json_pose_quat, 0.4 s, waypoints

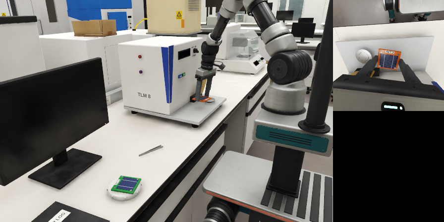R 458 -249 115, 14 -3 -99, 20 98 0, 79. Camera -70 996 574, 49 -79 -37, -86 -52 -2
{"arm": {"position": [0.458, -0.249, 0.115], "rotation": [0.069, 0.101, 0.992, -0.007], "gripper": 0.079}}

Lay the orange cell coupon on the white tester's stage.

{"arm": {"position": [0.455, -0.351, 0.098], "rotation": [0.072, 0.009, 0.997, -0.005], "gripper": 0.071}}
